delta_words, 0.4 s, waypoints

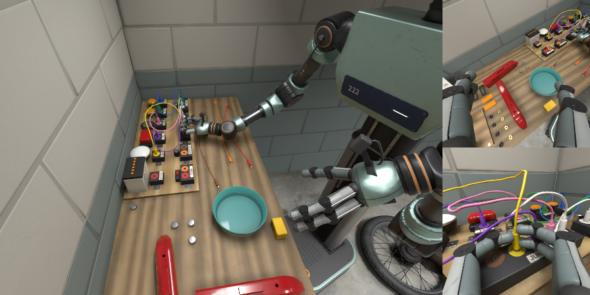R -178 644 863, -96 8 28, 28 0 96, 3, tips 0 -11 129, 12 8 130, -12 10 131. L 165 345 252, -76 61 21, 42 22 88, 126, tips 0 75 145, 12 -74 147, -12 -74 147. Base. Camera 710, 2 67 74, 100 -2 0

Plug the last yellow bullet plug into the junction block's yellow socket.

R right 6 down 21 away 3 cw 1 tipright 2 close 3t500521484i500483489m500481488 L near 1 tipaway 0 B500500500
